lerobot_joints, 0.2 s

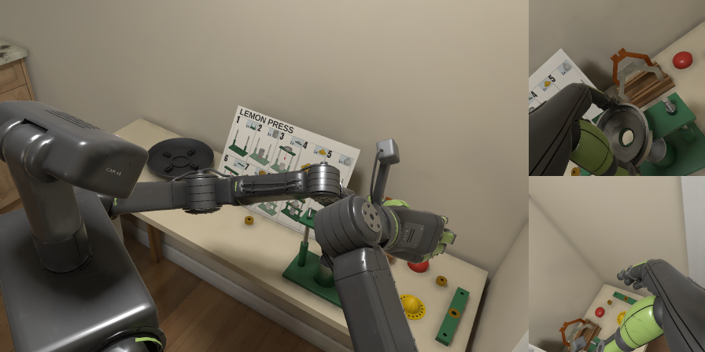R joints 101 55 -59 121 -118 90 -47, 508 -189 502, 60 61 -51, 65 -75 -13, 96, tips 15 -12 123, 21 106 124, 4 106 125, -13 107 122, -28 104 102. L joints 68 4 -51 73 17 -101 67, 625 43 219, 3 -2 -100, -91 -42 -2, 86, tips 14 4 124, 23 -99 126, 6 -96 126, -10 -43 56, -22 -42 51. Torso joints 468. Base. Camera 1 -488 977, 46 64 -62, 84 -54 7
{"right_j1.pos": 100.8, "right_j2.pos": 55.2, "right_j3.pos": -59.3, "right_j4.pos": 121.0, "right_j5.pos": -118.0, "right_j6.pos": 90.4, "right_j7.pos": -47.3, "right_grip.pos": 100, "right_thumb_x.pos": 14.9, "right_thumb_y.pos": -12.0, "right_thumb_z.pos": 123.1, "right_index_x.pos": 21.1, "right_index_y.pos": 105.6, "right_index_z.pos": 124.2, "right_middle_x.pos": 3.9, "right_middle_y.pos": 106.3, "right_middle_z.pos": 125.3, "right_ring_x.pos": -12.5, "right_ring_y.pos": 106.7, "right_ring_z.pos": 121.6, "right_little_x.pos": -28.2, "right_little_y.pos": 104.3, "right_little_z.pos": 102.2, "left_j1.pos": 68.0, "left_j2.pos": 3.8, "left_j3.pos": -51.4, "left_j4.pos": 72.9, "left_j5.pos": 17.0, "left_j6.pos": -101.2, "left_j7.pos": 66.6, "left_grip.pos": 90, "left_thumb_x.pos": 14.5, "left_thumb_y.pos": 4.3, "left_thumb_z.pos": 124.3, "left_index_x.pos": 23.2, "left_index_y.pos": -98.6, "left_index_z.pos": 126.4, "left_middle_x.pos": 6.0, "left_middle_y.pos": -95.9, "left_middle_z.pos": 125.8, "left_ring_x.pos": -10.2, "left_ring_y.pos": -42.6, "left_ring_z.pos": 55.8, "left_little_x.pos": -21.7, "left_little_y.pos": -41.6, "left_little_z.pos": 51.2, "t1.pos": 468.1, "forward.pos": 0.0, "left.pos": 0.0, "turn_left.pos": 0.0}

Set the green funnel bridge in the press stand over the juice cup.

{"right_j1.pos": 100.8, "right_j2.pos": 55.2, "right_j3.pos": -59.3, "right_j4.pos": 121.0, "right_j5.pos": -118.0, "right_j6.pos": 90.4, "right_j7.pos": -47.3, "right_grip.pos": 100, "right_thumb_x.pos": 14.9, "right_thumb_y.pos": -12.0, "right_thumb_z.pos": 123.1, "right_index_x.pos": 21.1, "right_index_y.pos": 105.6, "right_index_z.pos": 124.3, "right_middle_x.pos": 3.9, "right_middle_y.pos": 106.3, "right_middle_z.pos": 125.3, "right_ring_x.pos": -12.6, "right_ring_y.pos": 106.7, "right_ring_z.pos": 121.6, "right_little_x.pos": -28.2, "right_little_y.pos": 104.3, "right_little_z.pos": 102.2, "left_j1.pos": 65.1, "left_j2.pos": 4.0, "left_j3.pos": -52.5, "left_j4.pos": 72.4, "left_j5.pos": 15.2, "left_j6.pos": -98.5, "left_j7.pos": 67.6, "left_grip.pos": 74, "left_thumb_x.pos": 15.2, "left_thumb_y.pos": -20.7, "left_thumb_z.pos": 125.3, "left_index_x.pos": 22.6, "left_index_y.pos": -91.4, "left_index_z.pos": 128.2, "left_middle_x.pos": 6.6, "left_middle_y.pos": -84.7, "left_middle_z.pos": 125.4, "left_ring_x.pos": -10.4, "left_ring_y.pos": -42.5, "left_ring_z.pos": 55.6, "left_little_x.pos": -21.2, "left_little_y.pos": -41.2, "left_little_z.pos": 51.8, "t1.pos": 468.2, "forward.pos": 0.0, "left.pos": 0.0, "turn_left.pos": 0.0}
